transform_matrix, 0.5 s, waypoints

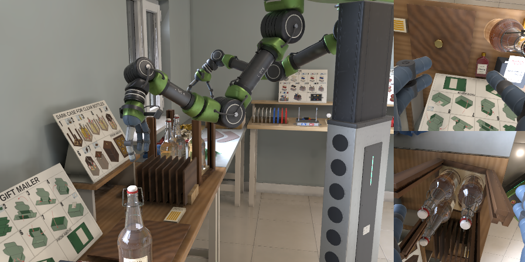R 787 66 1165, 9 16 -98, -64 -75 -18, 126, tips 0 -75 145, 12 74 146, -12 74 146. L 119 809 1124, 5 -8 -100, -65 76 -9, 66, tips 0 42 146, 12 -41 147, -12 -41 146. Base. Camera -839 1306 1414, 78 -59 -21, -60 -80 -1
right matrix: 0.762 -0.641 0.088 0.787 -0.646 -0.746 0.159 0.066 -0.037 -0.178 -0.983 1.165; gripper: 0.126; thumb: 0.000 -0.075 0.145; index: 0.012 0.074 0.146; middle: -0.012 0.074 0.146
left matrix: -0.762 -0.645 0.049 0.119 -0.647 0.759 -0.076 0.809 0.012 -0.089 -0.996 1.124; gripper: 0.066; thumb: 0.000 0.042 0.146; index: 0.012 -0.041 0.147; middle: -0.012 -0.041 0.146
base: 0.000 0.000 0.000

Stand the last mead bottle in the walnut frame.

right matrix: 0.762 -0.641 0.087 0.787 -0.646 -0.746 0.159 0.066 -0.037 -0.178 -0.983 1.165
left matrix: -0.505 -0.860 0.072 0.020 -0.863 0.503 -0.041 0.886 0.000 -0.083 -0.997 1.094; middle: -0.012 -0.041 0.147
